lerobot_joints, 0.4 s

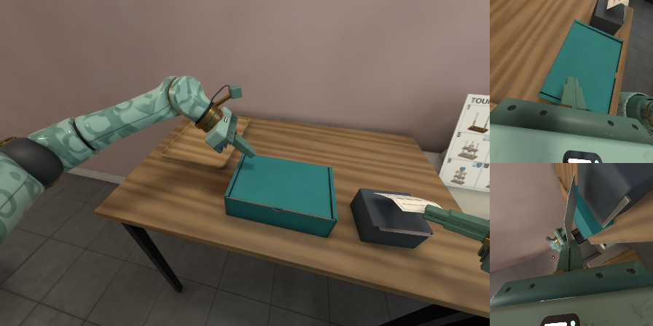R joints 1 65 11 121 -65 51 29, 472 -255 158, 45 87 -21, -31 -6 -95, 0. L joints 87 43 -68 92 -97 75 -59, 590 102 136, 13 -70 -70, -98 -17 0, 0. Torso joints 217. Base. Head 14 42. Camera 202 20 456, 72 18 -67, 24 -97 0
{"right_j1.pos": 1.4, "right_j2.pos": 64.8, "right_j3.pos": 10.7, "right_j4.pos": 121.1, "right_j5.pos": -65.1, "right_j6.pos": 51.4, "right_j7.pos": 29.1, "right_grip.pos": 0, "left_j1.pos": 87.4, "left_j2.pos": 42.6, "left_j3.pos": -68.1, "left_j4.pos": 92.2, "left_j5.pos": -96.6, "left_j6.pos": 74.6, "left_j7.pos": -58.6, "left_grip.pos": 0, "t1.pos": 216.5, "forward.pos": 0.0, "left.pos": 0.0, "turn_left.pos": 0.0, "pan.pos": 14.0, "tilt.pos": 42.1}

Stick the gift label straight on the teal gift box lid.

{"right_j1.pos": 34.8, "right_j2.pos": 67.1, "right_j3.pos": -20.1, "right_j4.pos": 130.3, "right_j5.pos": -97.0, "right_j6.pos": 44.7, "right_j7.pos": 68.5, "right_grip.pos": 0, "left_j1.pos": 87.6, "left_j2.pos": 42.6, "left_j3.pos": -68.1, "left_j4.pos": 92.3, "left_j5.pos": -96.6, "left_j6.pos": 74.8, "left_j7.pos": -58.6, "left_grip.pos": 0, "t1.pos": 215.2, "forward.pos": 0.0, "left.pos": 0.1, "turn_left.pos": 0.0, "pan.pos": 14.1, "tilt.pos": 42.2}
